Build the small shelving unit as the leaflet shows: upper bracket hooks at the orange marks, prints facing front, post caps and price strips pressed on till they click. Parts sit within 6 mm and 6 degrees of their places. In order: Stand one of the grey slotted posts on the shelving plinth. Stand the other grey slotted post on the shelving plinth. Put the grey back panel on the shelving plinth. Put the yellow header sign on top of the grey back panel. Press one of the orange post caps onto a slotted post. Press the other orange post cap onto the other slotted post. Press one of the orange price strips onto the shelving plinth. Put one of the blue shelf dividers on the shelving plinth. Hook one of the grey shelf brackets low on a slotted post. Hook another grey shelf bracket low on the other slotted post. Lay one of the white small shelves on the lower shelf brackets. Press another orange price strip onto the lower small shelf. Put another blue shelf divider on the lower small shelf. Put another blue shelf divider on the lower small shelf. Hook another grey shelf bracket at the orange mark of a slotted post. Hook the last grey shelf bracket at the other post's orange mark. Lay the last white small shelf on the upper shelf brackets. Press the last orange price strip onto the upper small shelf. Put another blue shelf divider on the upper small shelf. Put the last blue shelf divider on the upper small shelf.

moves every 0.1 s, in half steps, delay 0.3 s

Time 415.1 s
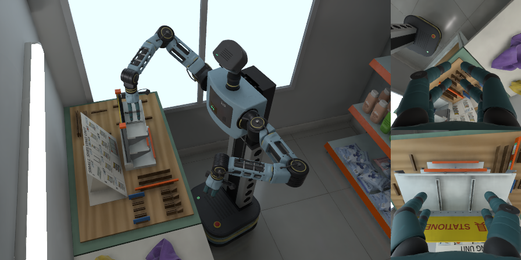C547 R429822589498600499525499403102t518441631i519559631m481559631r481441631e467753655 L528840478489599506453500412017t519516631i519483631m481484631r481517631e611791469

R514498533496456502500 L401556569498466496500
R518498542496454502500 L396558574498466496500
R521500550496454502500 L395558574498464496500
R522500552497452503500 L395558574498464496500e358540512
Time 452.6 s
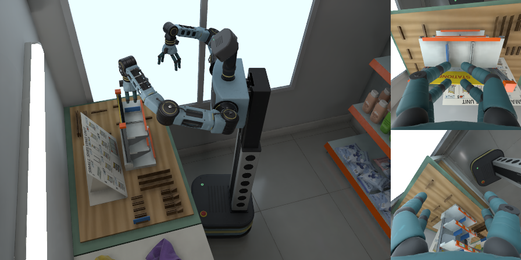C547 R470819686494599488588500452102t518440631i519559631m481559631r481441631e535797724 L428803589495600504522505403016t518516631i519484631m481484631r481516631e479774535

L530522360
L531524361
L530524360
L529524358
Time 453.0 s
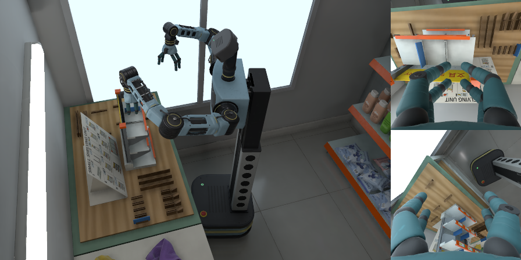C547 R470819686494599488588500452102t518440631i519559631m481559631r481441631e535797724 L432803567496600503523504403017t518516631i519484631m481484631r481516631e483772514

L529524358e562522415
L529524358498498496500e567520422
L530526360e570518429
L530526360
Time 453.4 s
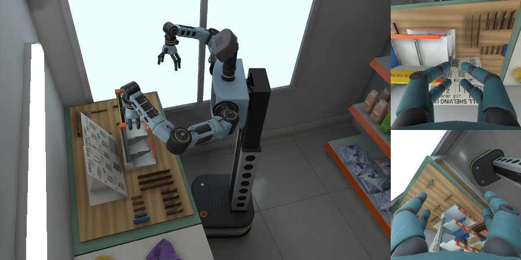C547 R470819686494599488588500452102t518440631i519559631m481559631r481441631e535797724 L436807544496600504523504403017t518516631i519484631m481484631r481516631e492777497

L529526362
L529530362497498499500
L528536365
L526548370497498499500
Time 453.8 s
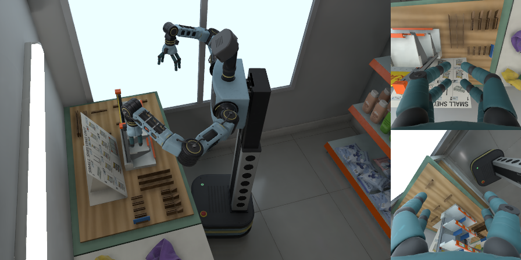C547 R470819685494599488588500452102t518440631i519559631m481559631r481441631e535797724 L441811521497600504524504403017t518516631i519484631m481484631r481516631e504780484

L522562376
L518580386497498499500
L514594399497498499500
L509608414497498499500
